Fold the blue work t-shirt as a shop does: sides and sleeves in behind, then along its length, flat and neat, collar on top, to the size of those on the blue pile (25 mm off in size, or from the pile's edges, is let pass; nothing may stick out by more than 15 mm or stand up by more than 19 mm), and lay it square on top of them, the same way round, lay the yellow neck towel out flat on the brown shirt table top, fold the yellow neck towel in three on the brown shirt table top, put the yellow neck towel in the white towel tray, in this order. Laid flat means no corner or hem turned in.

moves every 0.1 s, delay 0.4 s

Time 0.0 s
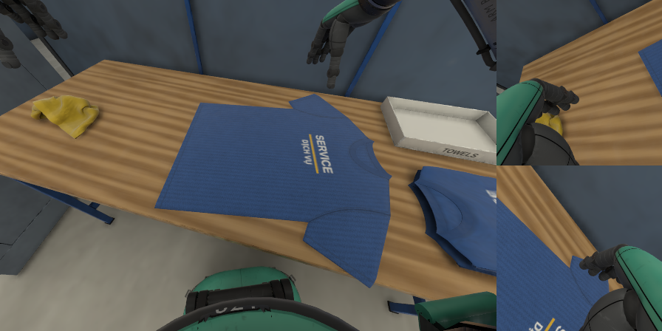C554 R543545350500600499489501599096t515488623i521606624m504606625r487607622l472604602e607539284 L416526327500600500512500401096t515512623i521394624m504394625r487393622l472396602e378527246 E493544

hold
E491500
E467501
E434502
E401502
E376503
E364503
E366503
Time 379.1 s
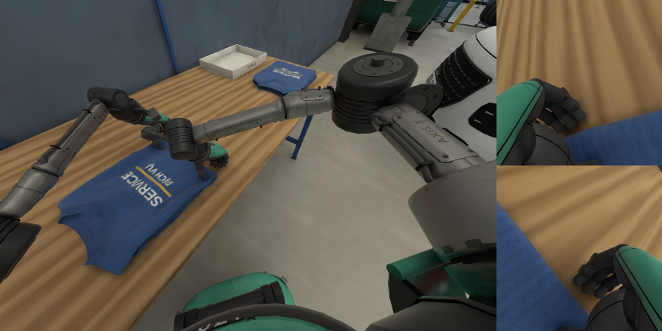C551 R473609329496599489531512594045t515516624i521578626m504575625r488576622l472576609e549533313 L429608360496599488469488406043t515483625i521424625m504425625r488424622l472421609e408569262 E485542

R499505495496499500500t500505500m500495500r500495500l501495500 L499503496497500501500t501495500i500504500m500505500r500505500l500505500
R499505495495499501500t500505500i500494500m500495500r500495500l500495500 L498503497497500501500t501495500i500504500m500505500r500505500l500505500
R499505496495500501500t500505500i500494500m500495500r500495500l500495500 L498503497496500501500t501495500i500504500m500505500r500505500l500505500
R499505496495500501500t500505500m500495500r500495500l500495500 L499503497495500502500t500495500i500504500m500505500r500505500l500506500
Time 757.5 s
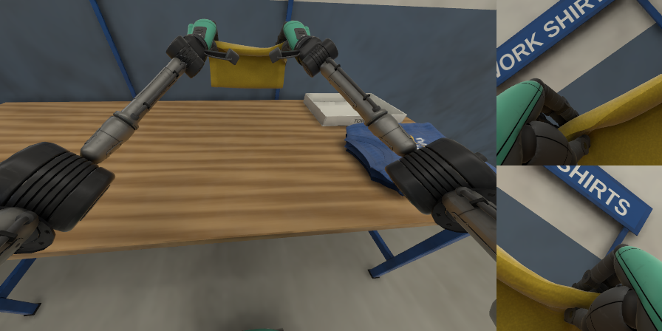C544 R527527418481553582488415552002t515536625i522553627m501551626r488542619l472549609e579547295 L474526413507553584495585447004t516456621i516436626m503438625r487443622l472443609e441547286 E494528

B515433500
B515435500
B514437499
B513439500
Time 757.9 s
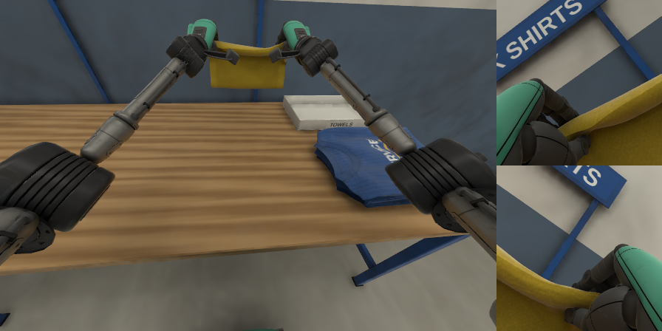C544 R527527418481553582488415552002t515536625i522553627m501551626r488542619l472549609e579547295 L474526413507553584495585447004t516456621i516436626m503438625r487443622l472443609e441547286 E494528

B513441500
B513444500
B512447499
B511451500
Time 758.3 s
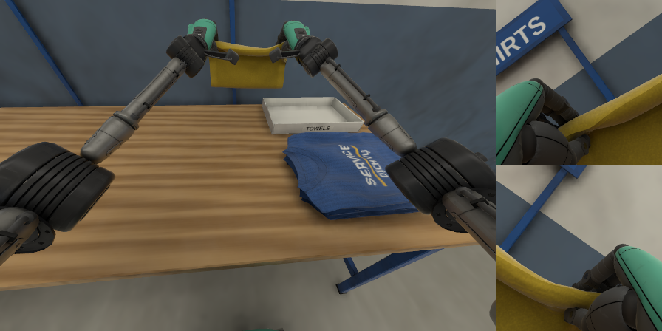C544 R527527418481553582488415552002t515536625i522553627m501551626r488542619l472549609e578547295 L474526413507553584495585447004t516456621i516436626m503438625r487443622l472443609e440547286 E494528

B510454500
B510457500
B509460500
B508463500
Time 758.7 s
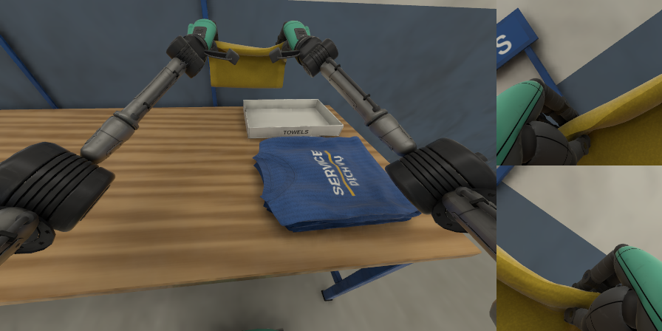C544 R527527418481553582488415552002t515536625i522553627m501551626r488542619l472549609e578547294 L474526413507553584495585447004t516456621i516436626m503438625r487443622l472443609e439547286 E494528

B507467499
B507471499
B506475500
B505478501
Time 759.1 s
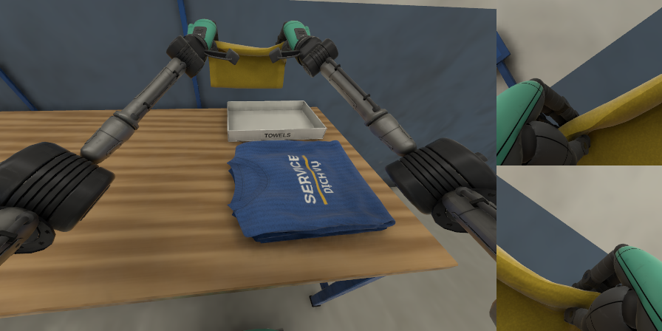C544 R527527418481553582488415552002t515536625i522553627m501551626r488542619l472549609e577548294 L474526413507553584495585447004t516456621i516436626m503438625r487443622l472443609e439547285 E494528

B504482500
B503487500
B502491500
B501495500
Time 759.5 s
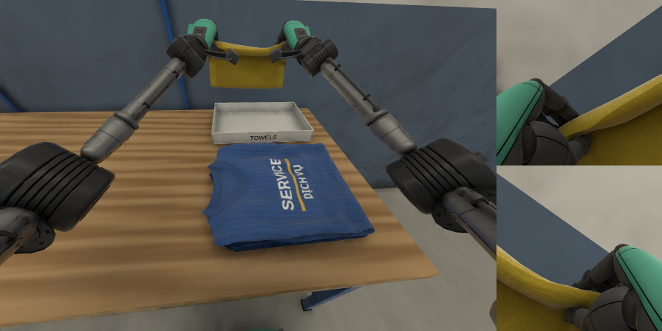C544 R527527418481553582488415552002t515536625i522553627m501551626r488542619l472549609e576547294 L474526413507553584495585447004t516456621i516436626m503438625r487443622l472443609e438547285 E494528

hold
hold
L499499499
hold
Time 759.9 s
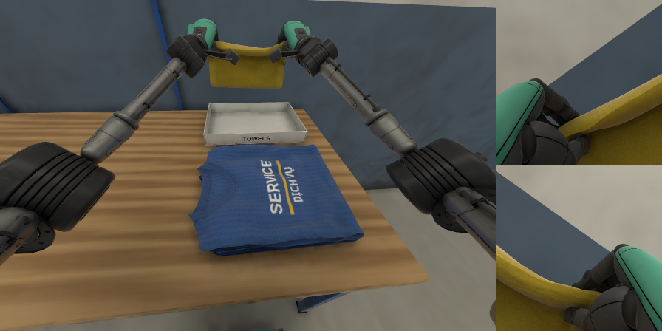C544 R527527418481553582488415552002t515536625i522553627m501551626r488542619l472549609e575547294 L474526413507553584495585447004t516456621i516436626m503438625r487443622l472443609e437547285 E494528

hold
hold
hold
hold
